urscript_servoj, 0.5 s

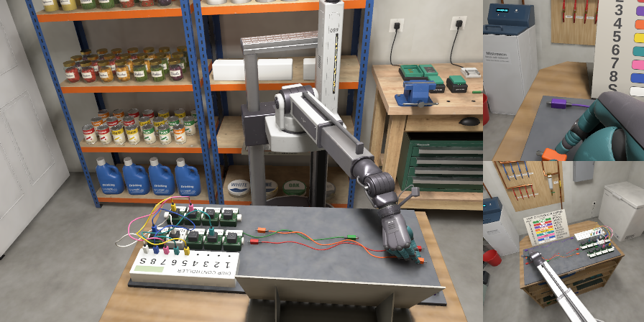R joints -9 91 220 3 -42 45, 896 177 34, 25 52 -82, 90 -43 0, 0, tips 17 39 122, 16 60 122, 7 32 70, -8 29 64, -17 31 56. Torso joints 555. Base. Camera 1678 -335 925, -84 4 -54, 9 99 -7
servoj([-0.1559, 1.5911, 0.220, 0.0595, -0.7350, 0.7828])
rq_move(255)
set_thumb([0.017, 0.039, 0.122])
set_index([0.016, 0.060, 0.122])
set_middle([0.007, 0.032, 0.070])
set_ring([-0.008, 0.029, 0.064])
set_little([-0.017, 0.031, 0.056])
set_torso([0.555])
set_base([0.000, 0.000, 0.0000])

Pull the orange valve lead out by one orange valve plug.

servoj([-0.1566, 1.5809, 0.219, 0.0565, -0.7253, 0.7850])
set_thumb([0.018, 0.051, 0.117])
set_index([0.018, 0.049, 0.119])
set_ring([-0.008, 0.029, 0.063])
set_little([-0.016, 0.031, 0.055])
set_base([0.000, 0.000, 0.0001])
